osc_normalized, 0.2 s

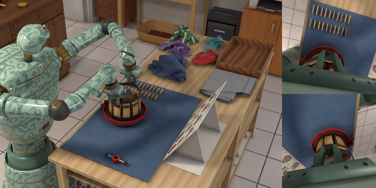R 488 169 170, -1 27 -96, -100 0 1, 26. L 487 367 168, 0 26 -96, 100 1 0, 26. Base. Camera 1311 -1154 1297, -37 73 -57, 89 46 1

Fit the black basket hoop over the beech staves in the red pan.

[-0.002, -0.002, -0.008, 0.000, 0.000, 0.000, 1.00, 0.001, -0.001, -0.007, 0.000, 0.000, 0.000, 0.97, 0.000, 0.000, 0.000]
